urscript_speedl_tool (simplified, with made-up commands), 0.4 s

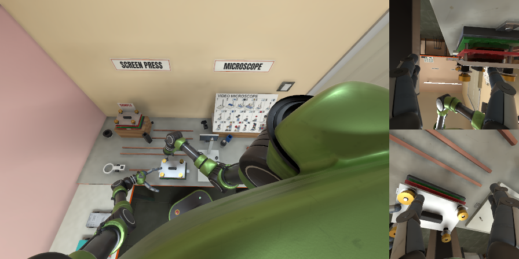R -145 910 341, 14 99 9, 83 -17 53, 126, tips 0 -69 148, 12 74 147, -12 74 146. L -250 949 176, 92 40 -1, 2 -3 100, 126, tips 0 75 145, 12 -74 147, -12 -74 147. Base. Camera 1021, 0 85 52, 100 0 0

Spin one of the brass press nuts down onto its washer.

right: speedl(in_tool([0.006, -0.052, -0.007, 0.00, 0.00, 0.00]), a=5)
right: rq_move(0)
right: set_thumb([0.000, -0.021, -0.008])
right: set_index([0.000, 0.000, 0.000])
right: set_middle([0.000, 0.000, 0.000])
left: speedl(in_tool([0.000, 0.000, 0.000, 0.00, 0.00, 0.00]), a=5)
left: rq_move(1)
left: set_thumb([0.000, 0.000, 0.000])
left: set_index([0.000, 0.000, 0.000])
left: set_middle([0.000, 0.000, 0.000])
set_base([-0.001, 0.000, 0.000])
